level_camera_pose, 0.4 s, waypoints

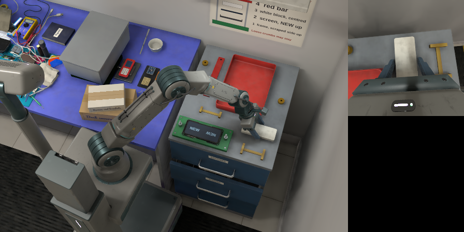R 303 1659 904, 47 87 -17, -34 0 -94, 65. Base. Camera 1689, -3 86 51, 100 4 0
R576915476547587483466500406065 B500500500

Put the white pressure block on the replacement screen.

R576915476547587483466500406055
